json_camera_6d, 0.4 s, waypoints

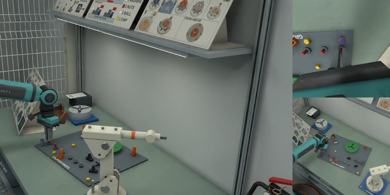R -482 200 1657, -5 94 33, -81 -23 54, 9. Base. Camera 797, 4 -94 -33
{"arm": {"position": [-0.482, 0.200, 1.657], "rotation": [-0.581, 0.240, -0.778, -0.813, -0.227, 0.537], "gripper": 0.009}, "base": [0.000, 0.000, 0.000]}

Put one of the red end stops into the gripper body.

{"arm": {"position": [-0.481, 0.176, 1.649], "rotation": [-0.581, 0.241, -0.777, -0.813, -0.227, 0.537], "gripper": 0.000}, "base": [0.000, 0.000, 0.000]}
